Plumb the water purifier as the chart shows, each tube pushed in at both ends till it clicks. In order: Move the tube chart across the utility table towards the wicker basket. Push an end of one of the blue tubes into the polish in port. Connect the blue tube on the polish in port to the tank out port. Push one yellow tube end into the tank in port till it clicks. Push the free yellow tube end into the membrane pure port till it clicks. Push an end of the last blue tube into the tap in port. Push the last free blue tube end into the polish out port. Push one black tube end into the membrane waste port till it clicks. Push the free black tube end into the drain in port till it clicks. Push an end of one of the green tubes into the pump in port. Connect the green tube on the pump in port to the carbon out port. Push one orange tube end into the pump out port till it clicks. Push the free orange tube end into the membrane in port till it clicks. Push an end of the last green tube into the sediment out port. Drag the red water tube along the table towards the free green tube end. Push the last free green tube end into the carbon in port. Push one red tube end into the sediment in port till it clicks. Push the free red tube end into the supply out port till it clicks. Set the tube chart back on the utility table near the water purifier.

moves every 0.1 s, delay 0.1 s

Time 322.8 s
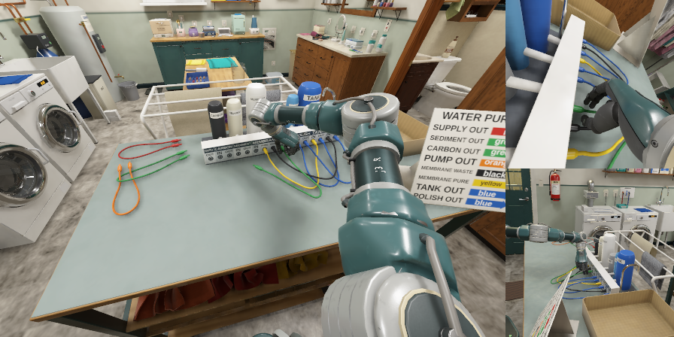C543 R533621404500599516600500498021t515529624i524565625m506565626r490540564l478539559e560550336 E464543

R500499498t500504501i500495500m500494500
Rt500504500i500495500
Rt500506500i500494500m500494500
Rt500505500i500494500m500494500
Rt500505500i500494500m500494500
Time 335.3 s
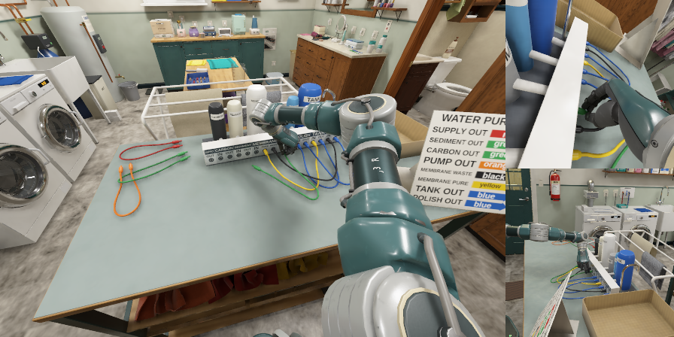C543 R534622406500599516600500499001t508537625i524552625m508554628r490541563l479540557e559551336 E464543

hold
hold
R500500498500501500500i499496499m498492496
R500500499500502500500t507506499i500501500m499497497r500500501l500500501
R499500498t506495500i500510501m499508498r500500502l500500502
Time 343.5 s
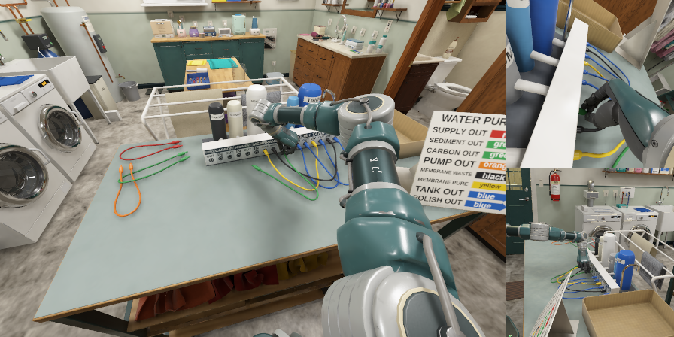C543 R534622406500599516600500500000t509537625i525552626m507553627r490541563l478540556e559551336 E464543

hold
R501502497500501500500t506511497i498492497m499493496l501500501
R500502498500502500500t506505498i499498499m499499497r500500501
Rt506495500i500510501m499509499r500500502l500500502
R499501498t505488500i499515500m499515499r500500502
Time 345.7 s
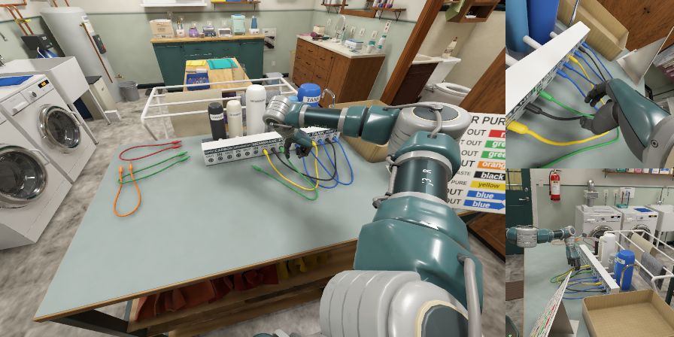C543 R539612389494600507596504529030t515524624i524570625m506570625r490540566l478539560e581550325 E464543

R493501516503511499500t500510498i500497500m500495499r500500499l501500499e477494514
R490502523504515499500t500502500i500499500m500498500r500501500l501500500e469491517
R490503524505516499500t500505499i500498500m500497499e467495517
R491504522505515499500t501516495i499492498m500492497r500501498l500501498
R493507518504513499500t500499500i500497500m500499500r500500501l500501500
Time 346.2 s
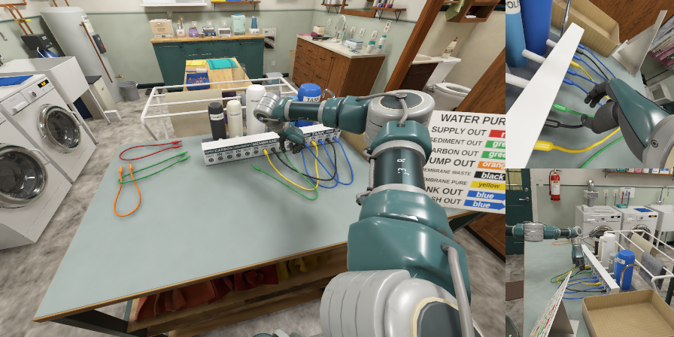C543 R535614400498599514600501505017t516534623i523566625m506564624r490541565l479539559e566547333 E464543

R495512513502508499500t500503500i500498500m500498500r500499500l500500499
R497516507t499490503i501502501m500503502r500499501l500499501
R499516502
R500514499
R500508499
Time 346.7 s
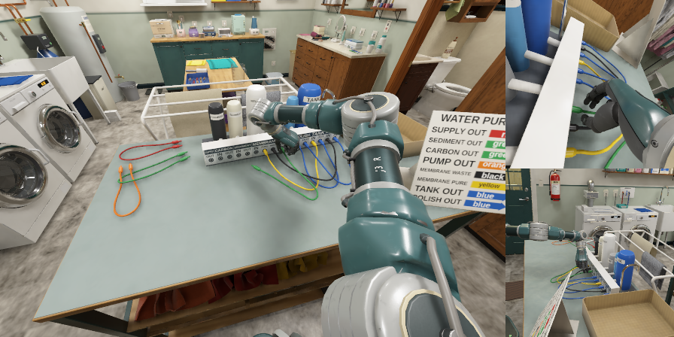C543 R533623404500599515600500498021t515529624i524565625m506565625r490540566l479539559e560550336 E464543

hold
hold
Rt500504500i500498500m500497500
Rt500506500i500496500m500495500
Rm500495500
Rt500505500i500496500m500495500
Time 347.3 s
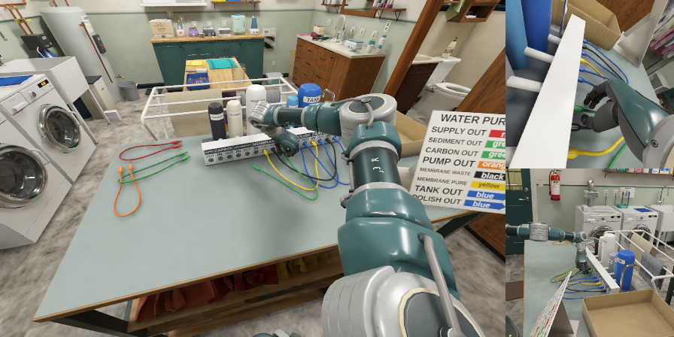C543 R533623404500599515600500498014t515532624i524562625m506561625r490540566l479539559e559551336 E464543

Rt500504500i500496500m500495500
Rt500504500i500496500m500495500
Rt500505500i500496500m500494500
Rt500505500i500496500m500494499
Rt500506499i500495500m500493499
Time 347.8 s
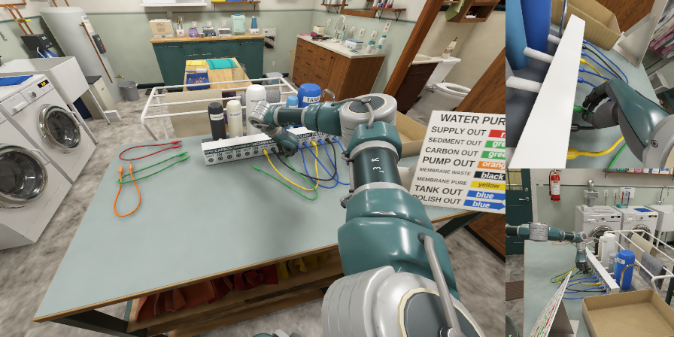C543 R533623404500599515600500498004t515537625i524556625m506557627r490540566l479539559e559551336 E464543

Rt500507499i500495500m500497498
Rt499503499
Rt500512496i499497498m499492496l500501499
Rt500512496r500501498
Rl500501498
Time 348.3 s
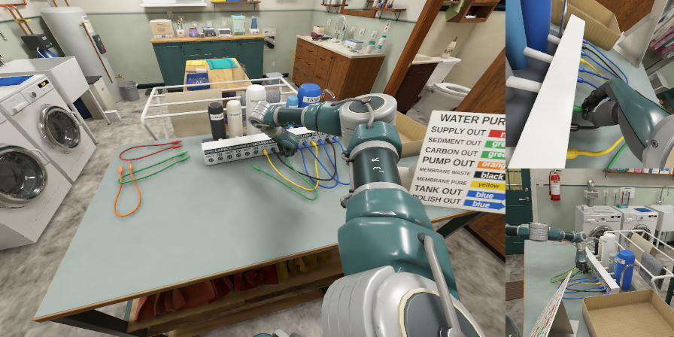C543 R533623404500599515600500498002t515538625i524554625m506556627r490540565l478539559e559551336 E464543

Rr500501498
R501499500
R502499500
R502499500
R502499501r500500499
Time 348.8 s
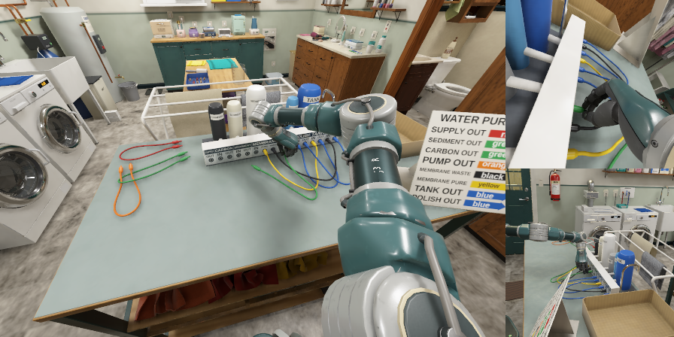C543 R534623405500599515600500498002t515538625i524554625m506556627r490541563l478540557e560551336 E464543

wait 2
Rt501513496i499496499l501500499
Rt501514496m500491496
R500499501501501500500t501515495i498495499r500500499
R498500504501505500500t501517494m500490495l500500499
R497500508502509501500t501518494i499494498m499489495
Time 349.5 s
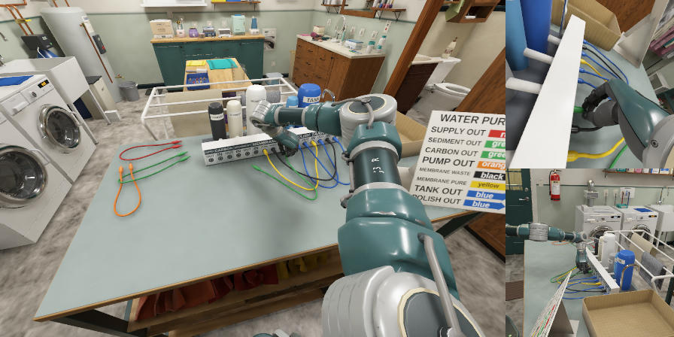C543 R534623405500599515600500497002t515538625i523553625m506556627r490541562l479540556e558551337 E464543

R495499511502511501500t502519493r499500499l500500499
R493499513503511501500t504520493i499494497m499488495
R493498511t505517495i499495498m500489495
R494498508t507510497i499497499m500491496
R495498506r500500501
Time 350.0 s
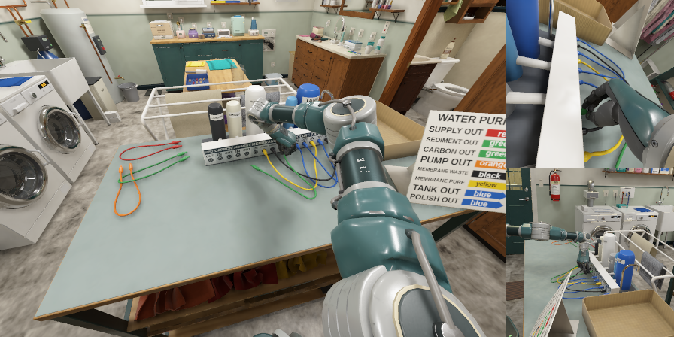C543 R533623409502599517598501482000t506542624i524554625m507558628r490541561l479540555e552553340 E464543

R495497505l500500501
R496497504
R497497504
R498497503t509508498i499494498m499488495
hold
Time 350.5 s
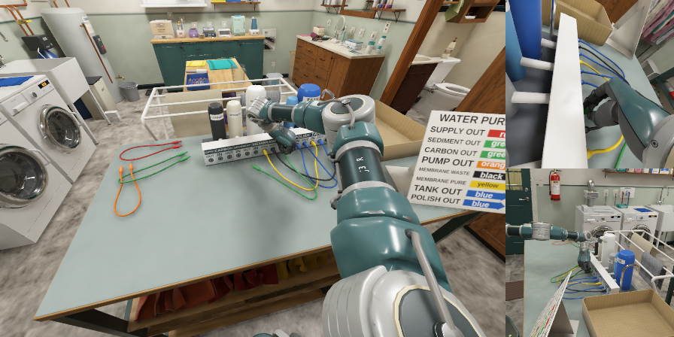C543 R532622409502599517598501482000t507544623i524554626m506559628r490541562l478540556e551552339 E464543

R496498502
Rt508504500i499498499m500489495
R495500501
R496501500
R500502497500493500500
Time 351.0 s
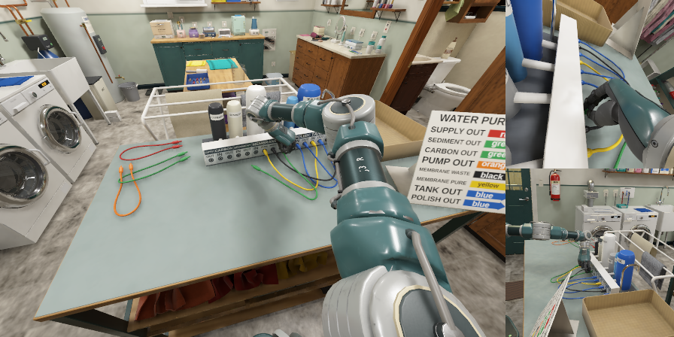C543 R532622409502598517598501482000t508546623i524553625m507559628r490541562l478540556e551552339 E464543

R504503493498486500500
R505503491498486499500
R505503491499491499500
R504503493499495499500
R503503495499498500500t503507498i499498499
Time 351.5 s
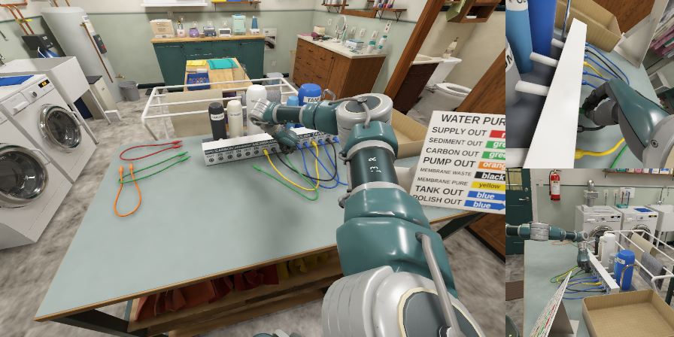C543 R534622406500599516600500499000t513544624i523552625m507554626r490541562l478540556e559551336 E464543

hold
hold
R500502499500501500500t503506498i500499500m499495498
R500503500500502500500t502500499i501503501m499500499r500500501l501500501
R499503499t502489500i501511501m500509499r500500502l500500502
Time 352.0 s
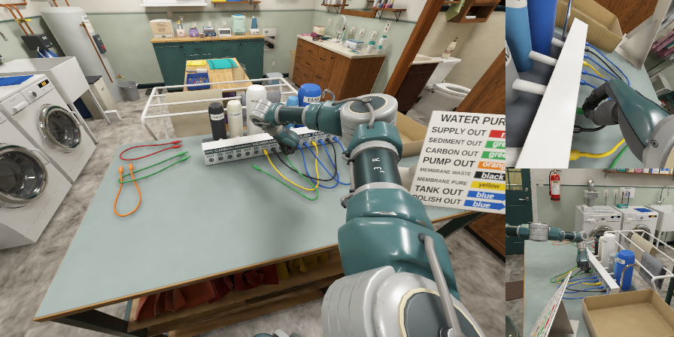C543 R534622407500599516600501499000t513543624i523552625m506554626r490541562l478540557e559551337 E464543

Rt502482501i502516501m500515500r500499503
R499502498t502481501i500514500m500516500r500500502l500500502
R499498496t502484501m500509500r500500502
R501487492499495500500t501494500m500503500
R504477487497490501500t500499500l501499501
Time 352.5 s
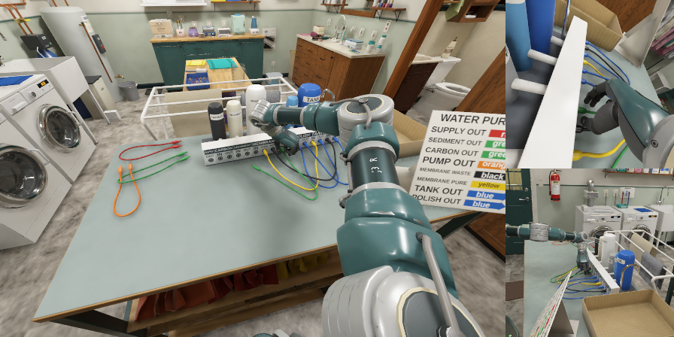C543 R534621405500599515600500501032t515522624i524569625m506570625r490540566l478540559e561550335 E464543

R508477476496486501500t500502500
R511483466496484501500
R512489463496484501500
R510492467496487501500
R505495480497492501500
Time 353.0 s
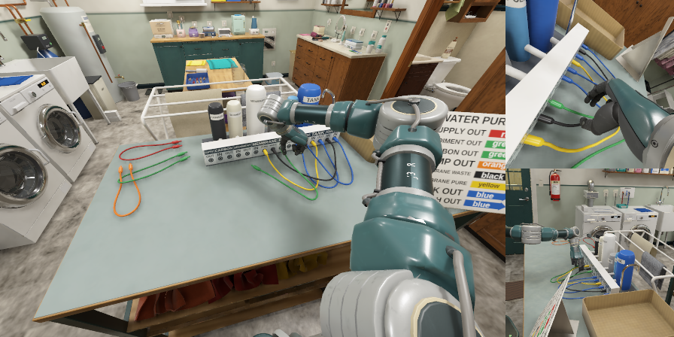C543 R538613392495600508597503525031t515524624i524569625m506570625r490540566l479539560e579550326 E464543

hold
hold
hold
hold
hold
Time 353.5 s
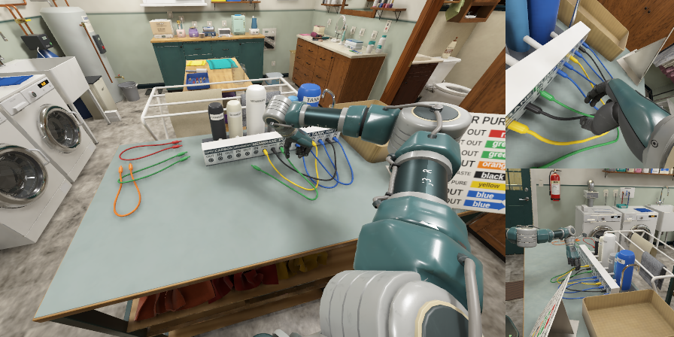C543 R539612389494600506596504529031t515524624i524569625m506570625r490540566l479539560e581550325 E464543

R500499498
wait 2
R497501507502506499500t500501500m500499500e488494507
R493502516503511499500t500510498i499496499m500495498r500500499l500500499
R490502523504515498500t500502500i500499500m500498500r501500500
R490504523504516498500t500508498i500497499m500496499r500500499
R491505522505515499500t502517494i499491498m499491497r500500497l500501498
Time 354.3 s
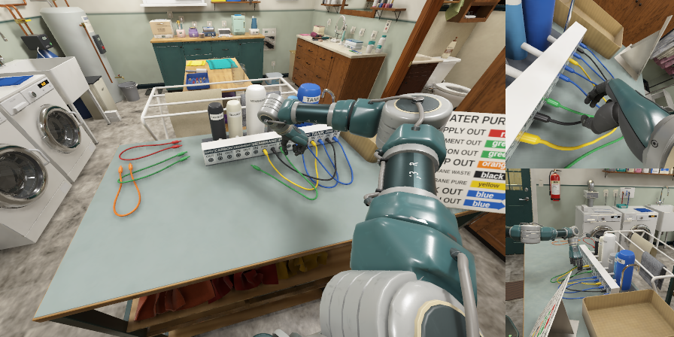C543 R536614397498599512599501510022t515529624i523567625m506567625r490540566l479539559e569547332 E464543

R493507518504513499500t500499501i500498501m500499501r500500501l500500501
R496511512503508499500t500501500i500500501m500499500r500500501l501500500
R497515507t499489503i501504501m501504502r500500502l500500501
R499517502m500502501
R500515500
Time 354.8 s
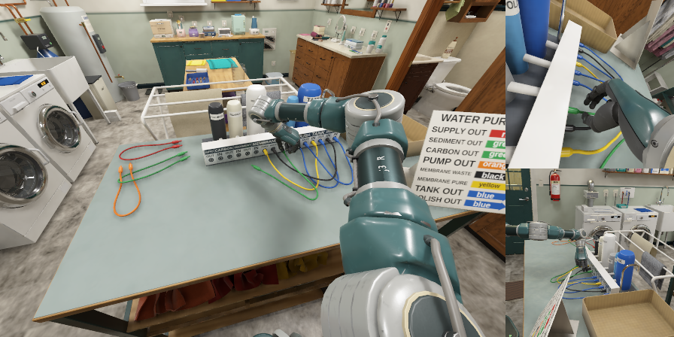C543 R534620404501599516600500498018t515532623i524565625m506564625r490540566l479539559e560550336 E464543

R500508499
hold
R500499498
R500499498t500502501i500499501m500497500
Rt500504501i500496501m500495500
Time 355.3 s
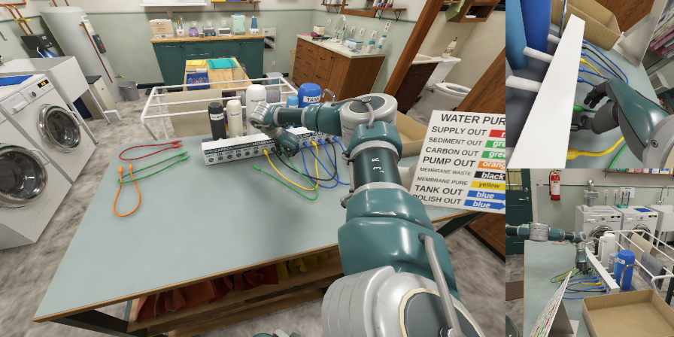C543 R534623404501599516600500498022t515528624i524566625m506565626r490540566l478539559e560551336 E464543

Rt500505500i500495500m500495500
Rt500506500i500493500m500495500
Rt500506500i500493500m500494500
Ri500494500m500494500
Rt500505499i500493499m500494499
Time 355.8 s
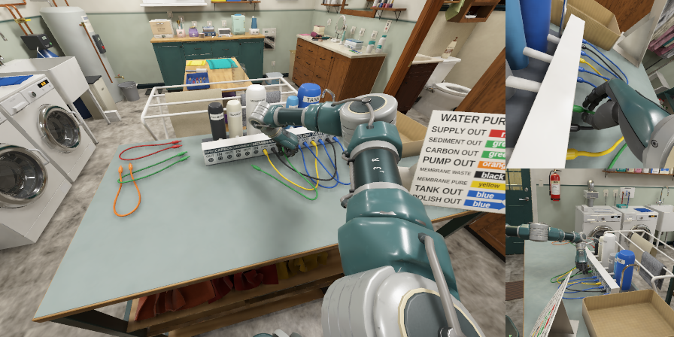C543 R534623404501599516600500498005t516536625i524555626m506557626r490540566l478539559e560551336 E464543

Rt500506500i500493500m500493499
Ri500494500m500493499
Rt499503499i499498500m500497499
Rt500518494i497490497m499489495r500500499l501500499
Rt500514496i498493498m499491496r500500497l501500498
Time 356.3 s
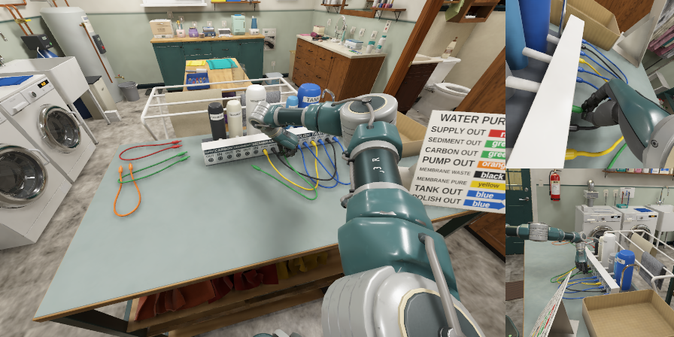C543 R534623404501599516600500498002t516535626i524551626m506554627r490540566l479539559e560551336 E464543

Rt500515496
Rt500514496r500501498
Rl500500499
R500500500
R501500501
hold
R501500501
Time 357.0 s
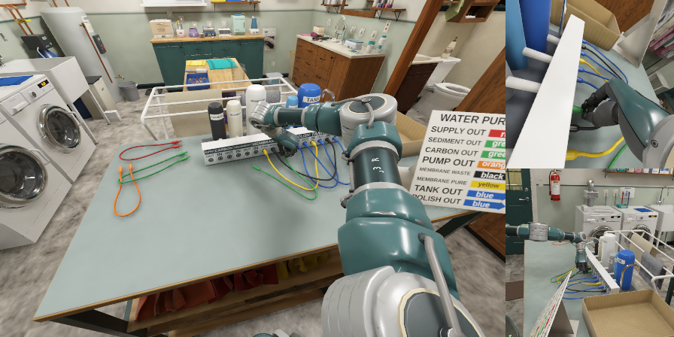C543 R534623405501599516600500498002t516536626i524552626m506555627r490541563l479539557e560551337 E464543

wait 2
Rt500515496
Rt501516495i498492497m500491495r500500499
hold
Rt500511496i499497498m500495496r499500500
R500500500t500501498i500506500m499504498r500500502l500500502
Rt500494498i500512500m499509498r500500502
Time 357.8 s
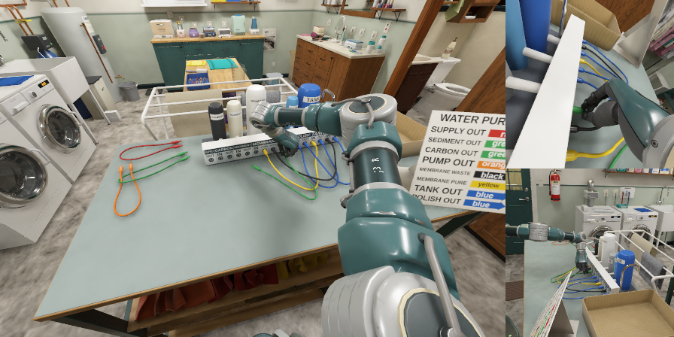C543 R534623405501599516600500498003t515536625i525553626m507556626r490541563l479539557e560551337 E464543

Rt500492499i501514500m499509499r500500502
Rt501492500i499509500m500507500r500500502l500500501
Rt500496500m500503500l500500501
Rt500499500i499500500
Rm500499500
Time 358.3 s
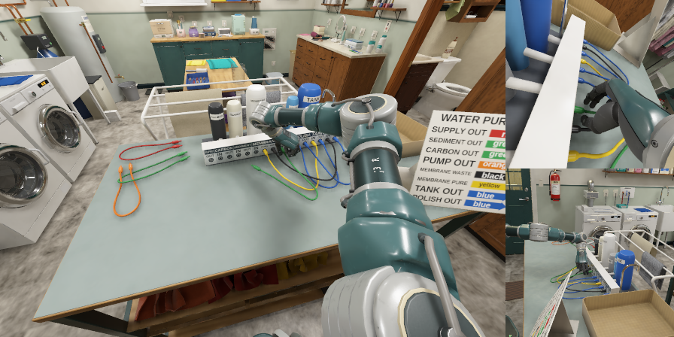C543 R534623405501599516600500498022t515528624i524565626m506565625r490541566l478539559e560551336 E464543

R499499498t500501500
hold
R499500497
R499501497t500502500i500496500m500498500
R500501498t500504500i500494500m500495500
Ri500494499
Rt500504500i500493499m500495500
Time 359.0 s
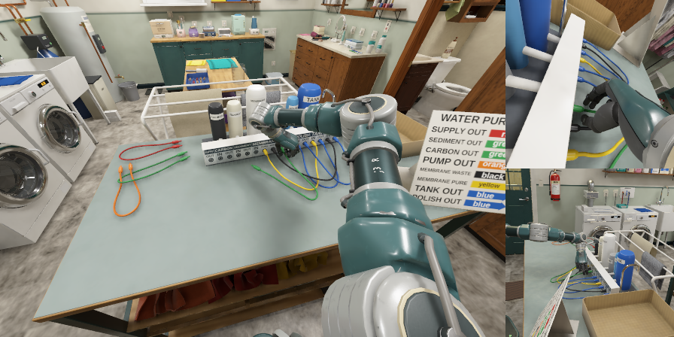C543 R534624404501599516600500498013t515532624i524560626m506561625r490541566l478539559e560551336 E464543

Rt500504500i500494500m500495500
Rm500495500
Rt500504500i500495500m500494500
Rt500504500i500494500m500494500
Rt500505500i500496500m500493499
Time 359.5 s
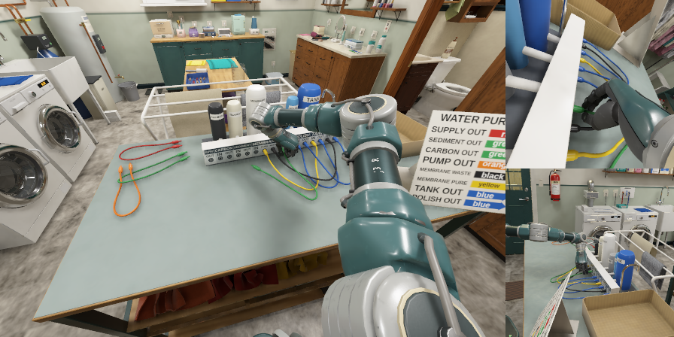C543 R534624404501599516600500498004t516535625i525553626m506556627r490541566l478539559e560551336 E464543

Rt499507499i499500499m500492498
Rt499504499i499498499m500496498
Rt500518494i497490496m499490495r500500499l501500499
Rt502531487i496484493m498484491r500500497l501500497
Rt504540481i494481491m498479488
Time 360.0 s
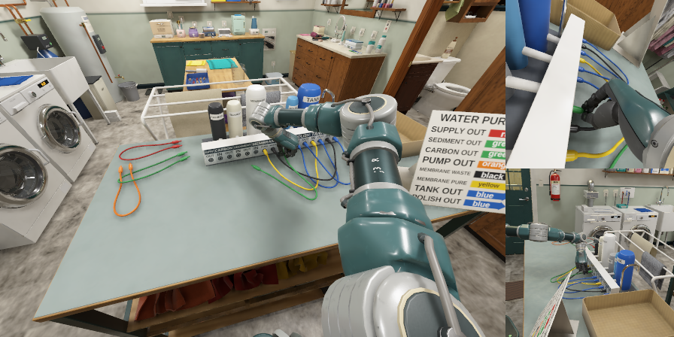C543 R534624404501599516600500498002t516535625i524550626m507554627r490541565l479539558e560551336 E464543

Rt504539480r500500497l501500497
Rt503539480r500500497l500500498
Ri493480491l500500498
R500499500r500500497l500500498
Rl500501498
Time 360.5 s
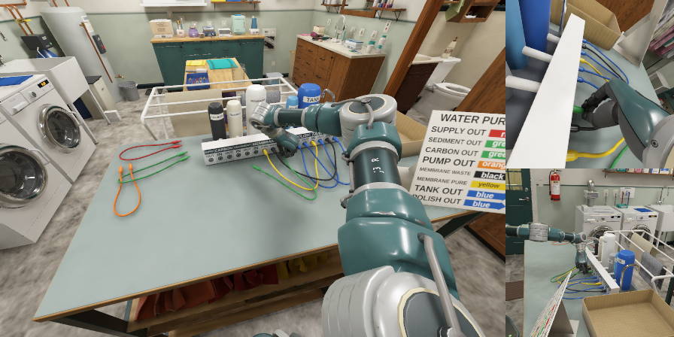C543 R534624404501599516600500498001t516536625i525550626m506553627r490541560l479539554e560551336 E464543

R500500501r500501497l500501498
R501500501l500501498
Rr499501498
Rl500501499
Rr499501499l500501499
hold
R499499501r500501499
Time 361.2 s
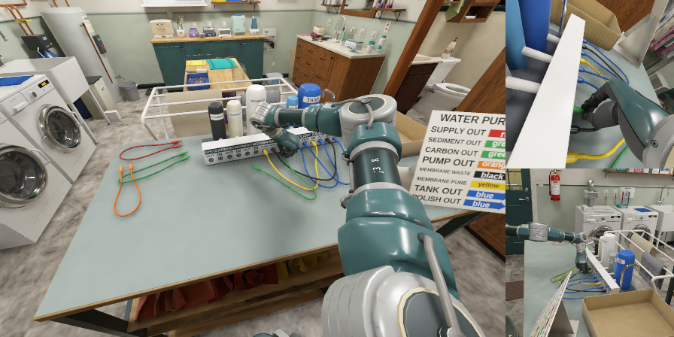C543 R534624405501599515600500498001t516536625i525550626m506553627r490542556l478542551e560551337 E464543

R498499504501504501500r500501499
R496500507501507501500
R495499510502509501500
R494499512503508501500
R494498512503505501500
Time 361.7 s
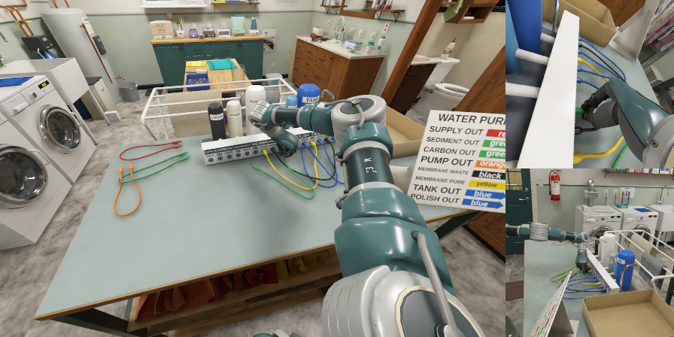C543 R533624407502599516599500486000t515536625i525550626m506553627r490543556l478542551e555553340 E464543

R494498511
R494498510
R494497509
Rt505538481
R495497510
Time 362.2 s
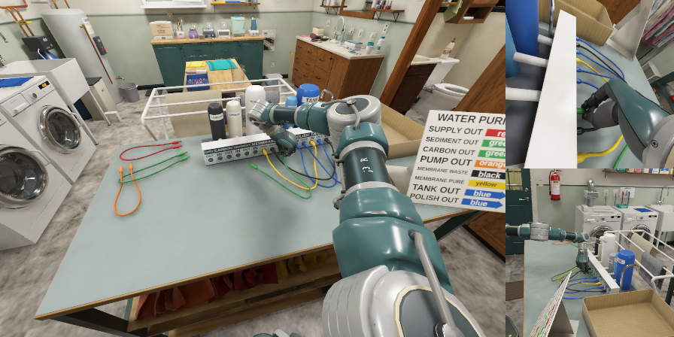C543 R533623408502599516599501485000t515536625i525551626m506553626r490543556l478542551e553552339 E464543

R496498507
R495497507
hold
R493498506
hold
R492499506
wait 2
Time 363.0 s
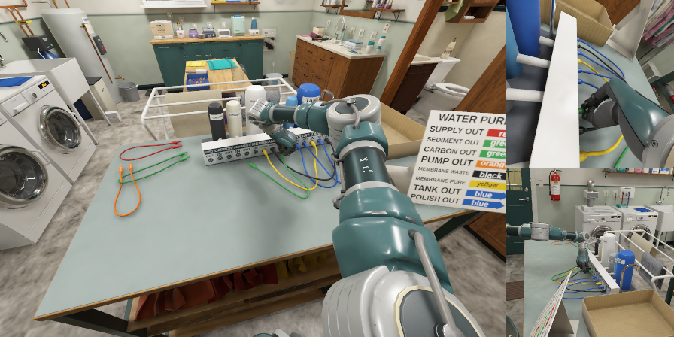C543 R533623407502599516599500485000t515537625i525551626m506553626r490543556l478542551e553552339 E464543

R496500504501494500500
R500501502500489500500
R501501500499489500500
R501501498500492500500
R500501498500495500500
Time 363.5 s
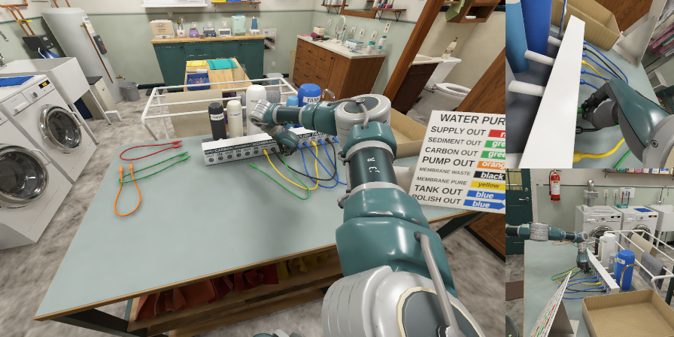C543 R534623406501599515600500499000t515537625i525551626m506553626r490543556l478542551e558551337 E464543

hold
hold
R498501500501501500500
R498501501501502500500t503527488i495489495m499489492r500499502l500499501
R498501500t501505497i499503499m500505498r500499503l500499503
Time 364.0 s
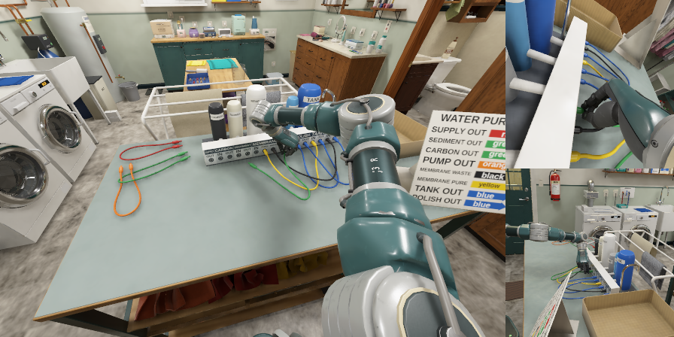C543 R534623406501599516600500498000t515537625i525552626m505553626r490543556l478541551e558551337 E464543

R498501499t500489499i500515500m501515499r500498508l501497506
Rt501485500i501517500m502516500r500499505l501498507
R499497497500499500500t501484501i499516499m501513500
R501487492499495501500t500494500i499506499m500505500r500500502
R503477487497490501500t500499500m500500499r500500502
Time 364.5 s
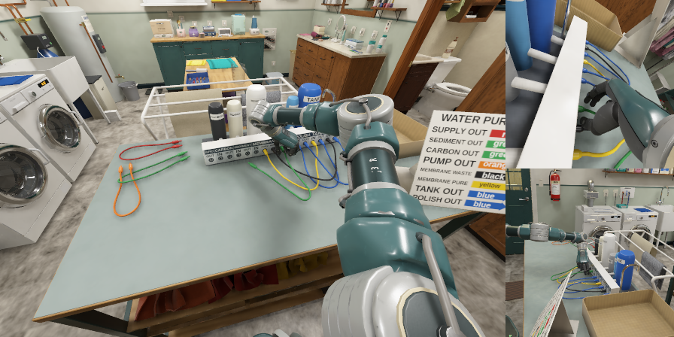C543 R534622405500599515600500501033t515523624i524570625m506571625r490541563l478539559e560550336 E464543

R508476476496486501500m500499500r500500502
R511482466496484502500t500501500m500499500r500500502e541493480
R512487463496484502500
R509490467496486501500
R505494480
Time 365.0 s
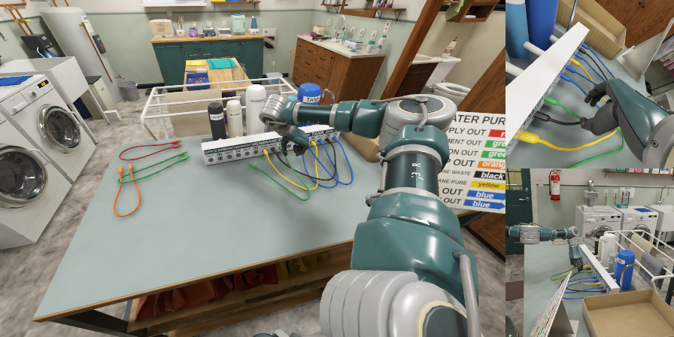C543 R538612390494600508596503527031t515524624i524570625m506570625r490541566l479539559e579548326 E464543

R501498493499498500500
R499500499
hold
hold
hold
hold
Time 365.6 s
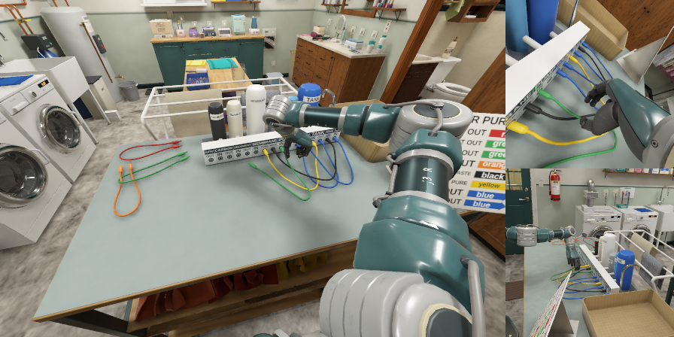C543 R539612389494600507596504529031t515524624i524570625m506570625r490541566l479539559e581549325 E464543

hold
R486501499500495499500
R472503498500489499500
R459504498500482499500
R454504498500477499500
R452505497501475498500
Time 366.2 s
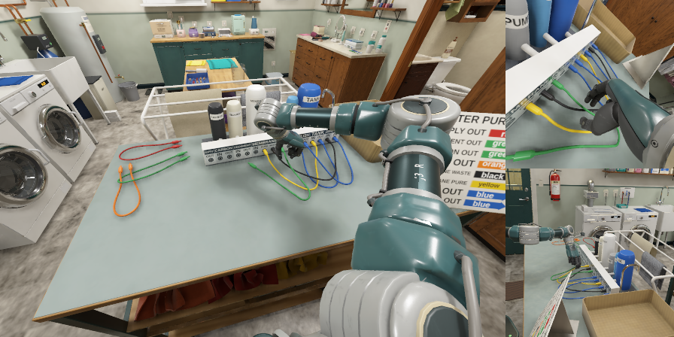C543 R526614388495600505589502546031t515524624i524570625m506570625r490541566l479539559e574547329 E464543

R453505497501477498500
R459505497500482499500
R468504498500488500500e480495508
R482502498
hold
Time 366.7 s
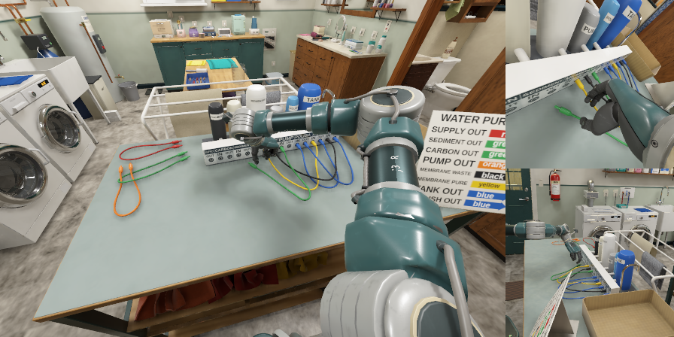C543 R506617387496600504569500572031t515524624i524570625m506570625r490541566l479539559e564545334 E464543

hold
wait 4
R500499499
hold
R500498499
hold
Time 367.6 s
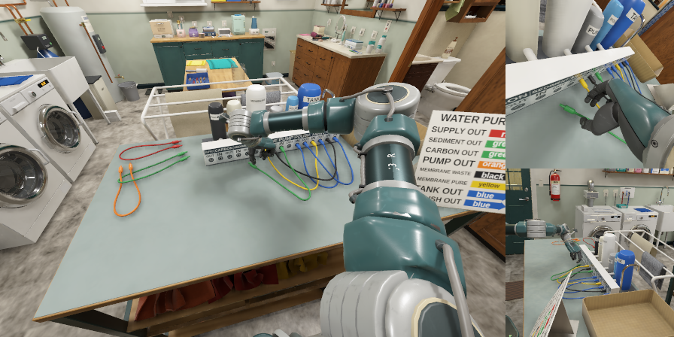C543 R505617387495600504569501572031t515524624i524570625m506570625r490541566l479539559e564545334 E464543

hold
hold
R494507504501499500500t500504500i500496500m500496500
R489515509
R488519511500499499500i500496500m500496500
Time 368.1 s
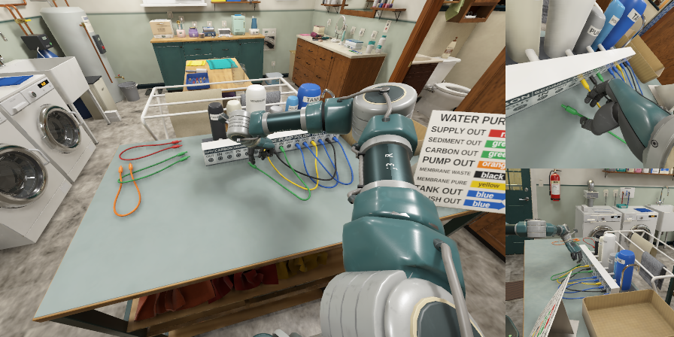C543 R503620390495600504569500573025t515527624i524567625m506567625r490541566l479539559e561546335 E464543

R490518509t500503500i500496500m500496500
R494516504500499500500t500499500i500501500m500500501
R498514500t500505499i500498499m500498499r500500499
R500512499t499501500i500499500m500499500r500499500
R500510498t500503499i500499500m500498499
